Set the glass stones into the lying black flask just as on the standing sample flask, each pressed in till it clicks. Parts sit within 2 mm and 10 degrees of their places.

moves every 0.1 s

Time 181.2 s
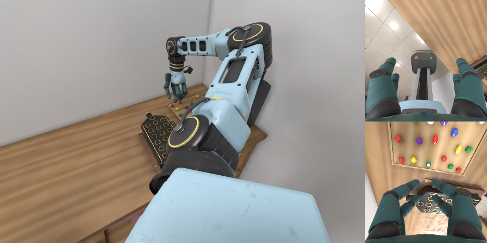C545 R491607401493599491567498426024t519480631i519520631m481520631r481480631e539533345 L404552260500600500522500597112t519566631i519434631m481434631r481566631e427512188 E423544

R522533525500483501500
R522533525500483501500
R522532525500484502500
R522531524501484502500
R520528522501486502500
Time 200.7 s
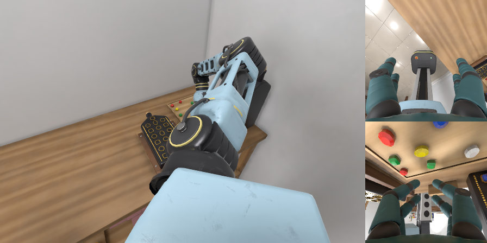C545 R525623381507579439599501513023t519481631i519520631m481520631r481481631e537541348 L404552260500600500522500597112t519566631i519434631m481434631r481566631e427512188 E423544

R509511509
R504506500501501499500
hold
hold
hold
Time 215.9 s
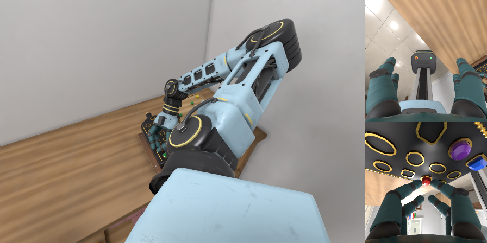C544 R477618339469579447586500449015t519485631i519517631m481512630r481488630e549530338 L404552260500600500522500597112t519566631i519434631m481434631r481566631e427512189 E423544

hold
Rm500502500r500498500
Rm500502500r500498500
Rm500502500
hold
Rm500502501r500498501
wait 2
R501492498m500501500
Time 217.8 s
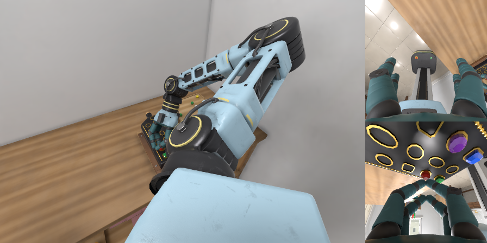C544 R477615338469579447587500450000t519493631i519507631m481507632r481493632e549529337 L404552260500600500522500597112t519566631i519434631m481434631r481566631e427512188 E423544

R500511499t500512494i500481490m500481490r500519490
R501510499t500507496i500488494m500488494r500512494
Rt500506498i500490496m500491496r500509496
hold
R500507500
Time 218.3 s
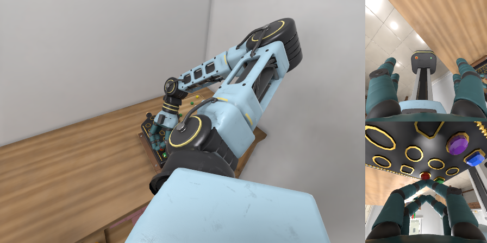C544 R477616339469579447587500450000t517493631i519506631m481506631r481494631e548529339 L404552261500600500522500597112t519566631i519434631m481434631r481566631e427512190 E423544

hold
hold
R500496506501501500500t501504499i500492497m500493497r500507497
R501486515502501499500t501498500i500501499m500501499r500499499
R502485533505503497500t501490500i500510500m500511500r500490500
R503488549508504495500t501487500i500513500m500513500r500487500
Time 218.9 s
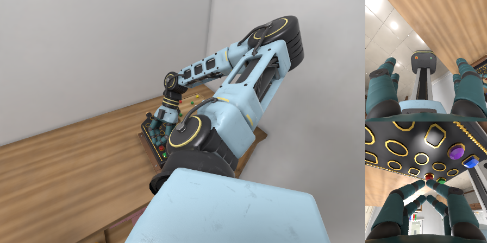C545 R477613344470581450586500448006t518488631i519510631m481510631r481490631e549528337 L404552261500600500522500597112t519566631i519434631m481434631r481566631e427512189 E423544

R504493559510505493500m500512500e489503511
R505497565511505492500
R505499568511506492500
R505500569512506492500
R504500569512506492500
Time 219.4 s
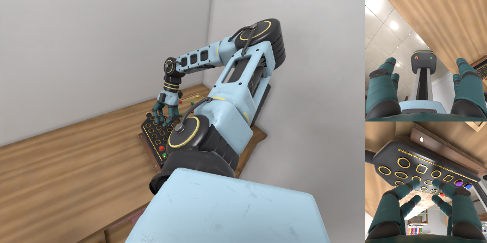C545 R479613371476590463582498443023t519480631i519519631m481520631r481481631e543530342 L404552260500600500522500597112t519566631i519434631m481434631r481566631e427512188 E423544

R504500568512506492500
R505500568512506492500
R505501568512506492500
R505501569513506492500
R504504568513506491500
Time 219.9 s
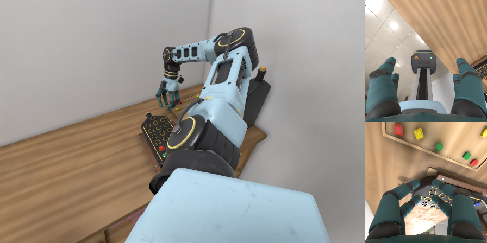C545 R481614395483596477578498437023t519480631i519520631m481520631r481481631e533536349 L404552260500600500522500597112t519566631i519434631m481434631r481566631e427512188 E423544

R504513564514506491500
R504524557514507490500
R504533543513506491500
R503536527510505492500
R502530513507503494500
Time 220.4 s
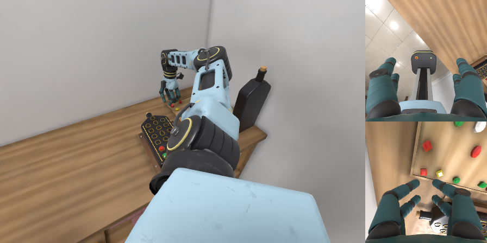C545 R482624417494600493572499431023t519480631i519520631m481520631r481481631e521548355 L405552260500600500522500597112t519566631i519434631m481434631r481566631e427512188 E423544

R500521503
hold
hold
hold
R501500499
hold
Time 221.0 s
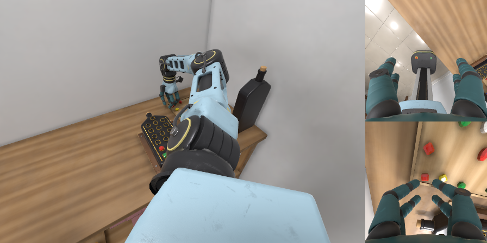C545 R482628418496600496571500430023t519480631i519520631m481520631r481481631e519551355 L405552260500600500522500597112t519566631i519434631m481434631r481566631e427512188 E423544

hold
R501506500501501500500
R500512501
R500514501
R500512501
R501508500
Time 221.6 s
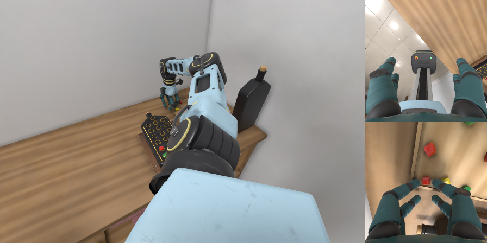C545 R482632419496600496571500429023t519480631i519520631m481520631r481481631e518553356 L405552260500600500522500597112t519566631i519434631m481434631r481566631e427512188 E423544

R501505499
hold
hold
hold
Rt500504500i500495500m500495500r500505500
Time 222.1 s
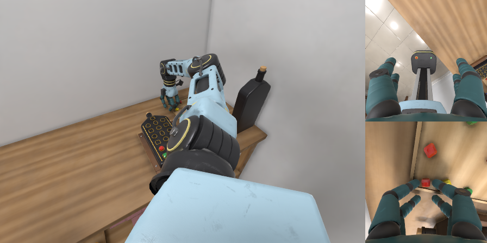C544 R482633419497600497571500429022t519480631i519519631m481520631r481481631e517554356 L405552260500600500522500597112t519566631i519434631m481434631r481566631e427512188 E423544

hold
Rt500504500m500495500r500505500
Rt500501499i500498499m500498499r500502499
Rt500503500i500496499m500496499r500504499
Rr500504499
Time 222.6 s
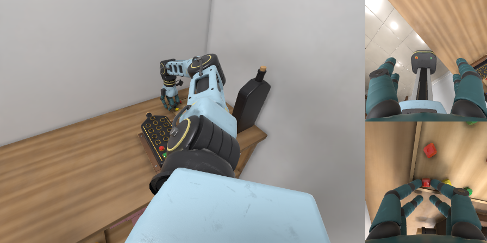C544 R482633419497600497571500429015t519485631i519516631m481514630r481487631e517554356 L404552260500600500522500597112t519566631i519434631m481434631r481566631e427512188 E423544

R500495499t500502500i500496499
R500486500t500502499i500496499m500498499
R500470498500501501500i500495499m500498499r500502499
R501453496500503501500t500503499
R502448483500505500500e524472494
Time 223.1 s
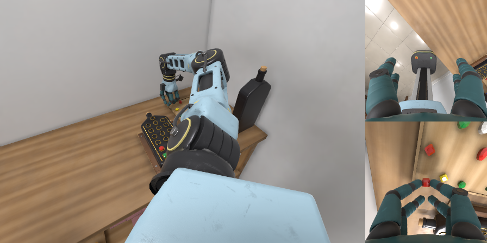C545 R482624418496600497570501428013t519485631i519515631m481511629r481490630e520550355 L405552260500600500522500597112t519566631i519434631m481434631r481566631e427512188 E423544

R503456465500507500500
R504472446499508500500
R506486434499508500500
R507495428498508500500
R506498425498508501500
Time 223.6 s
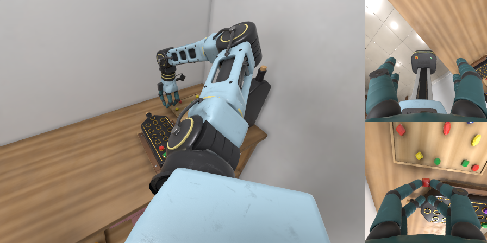C545 R483615398496600499562501422013t519486631i519515631m481511629r481490629e534533348 L404552260500600500522500597112t519566631i519434631m481434631r481566631e427511188 E423544

R506500425498508501500
R506500425498508501500e523472474
R506501426498508500500e520475475
R506501426498508500500
R506503431498507500500
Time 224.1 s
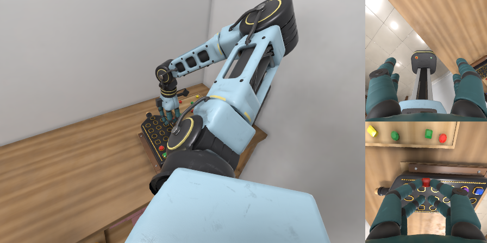C544 R485615370496600499553501415013t519486631i519515631m481511629r481490629e543521338 L404552260500600500522500597112t519566631i519434631m481434631r481566631e427512188 E423544

R506505439498506500500
R505506454
R502508471499503500500
R500507485
hold
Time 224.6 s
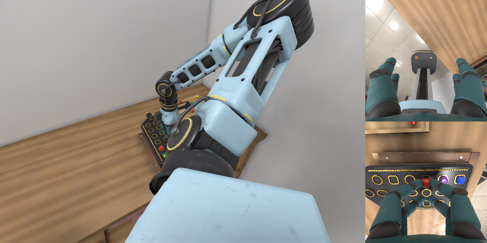C544 R486618356495600498549500413013t519486631i519515631m481511629r481490629e544516333 L404552261500600500522500597112t519566631i519434631m481434631r481566631e427512189 E423544

R500502497499500500500
hold
hold
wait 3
R501502499
R501504500500499500500
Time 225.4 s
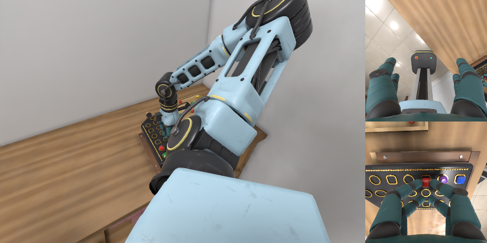C544 R486619355496600497549500413013t519486631i519515631m481511629r481490629e544516334 L404552260500600500522500597112t519566631i519434631m481434631r481566631e427512188 E423544

R501506500
R501506500t500502500i500497499
R501504499t500501500i500499500
Rt500499500i500501500m500501500r500499500
Rt500498500i500502500m500502500r500498500
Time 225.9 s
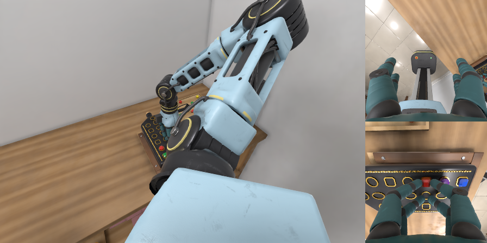C544 R486621356496600497550500413015t519485631i519516631m481511629r481490629e543517335 L404552260500600500522500597112t519566631i519434631m481434631r481566631e427512188 E423544

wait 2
Rm500502501r500497501
Rm500503501r500496501
Rm500504501r500496501
Rm500503501r500497501
Rr500498501
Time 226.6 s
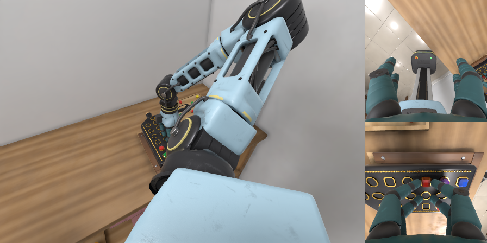C544 R486621356496600497550500413017t519483631i519517631m481516631r481484631e543517335 L404552260500600500522500597112t519566631i519434631m481434631r481566631e427512188 E423544

Rm500502501r500498501
hold
R500498499
R500493499
R500487498t500505500i500495500m500495500r500505500
R501488498
R501492498t500505500i500495500m500495500r500505500
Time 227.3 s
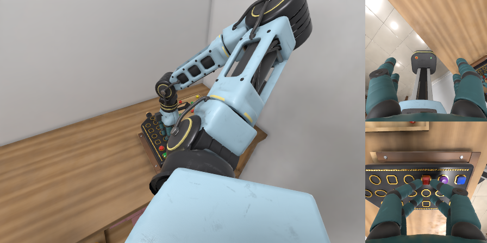C544 R486618355496600497550500413011t519487631i519514631m481514631r481486631e544516334 L404552260500600500522500597112t519566631i519434631m481434631r481566631e427512188 E423544

Rt500505500i500495500m500495500r500505500
Rt500505500i500495500m500495500r500505500
Rt500505500i500495500m500495500r500505500
Rt500505500i500495500m500495500r500505500
Rt500503499i500496498m500496498r500504498
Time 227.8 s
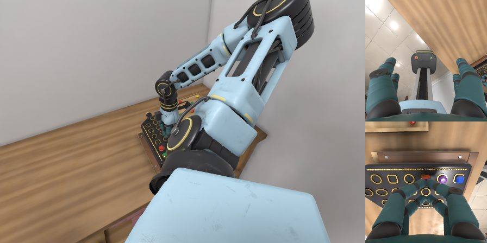C544 R486617355496600497550500413000t519493631i519508631m481508631r481493631e544516333 L404552260500600500522500597112t519566631i519434631m481434631r481566631e427512188 E423544

R501500499t500512494i500482491m500482491r500518491
R500506499t500516492i500476487m500477487r500523487
R500511499t500509496i500486494m500487494r500513494
R501511499t500502499i500496498m500497498r500504498
Rt500504498i500493497m500493497r500507497
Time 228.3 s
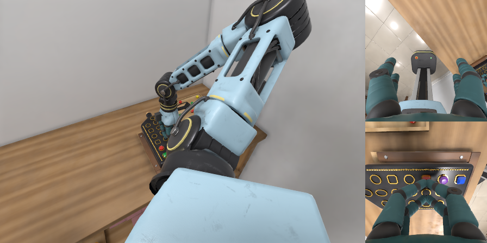C544 R485619356496600498550500413000t519495630i519506631m481506631r481494631e543516335 L404552261500600500522500597112t519566631i519434631m481434631r481566631e427512189 E423544

Rt500505498i500492497m500492497r500508497
hold
R501508499499500501500
hold
hold
R504496502
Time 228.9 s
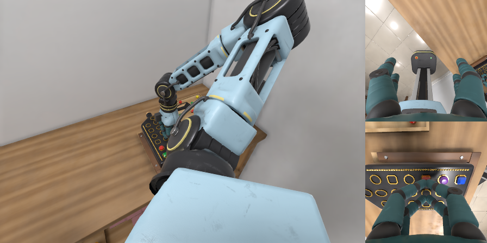C544 R485619356496600499550501413000t519494630i519506630m481506631r481494631e543516335 L404552261500600500522500597112t519566631i519434631m481434631r481566631e427512190 E423544

R509486508498501502500t500501500i500497499m500497498r500503498e513500489
R520484521498503502500t500493500i500506500m500506499r500494499e519501485
R531485532499504503500t500488500i500512500m500512500r500488500
R539492541499505503500t500488500m500512500r500488500
R543497545499506503500
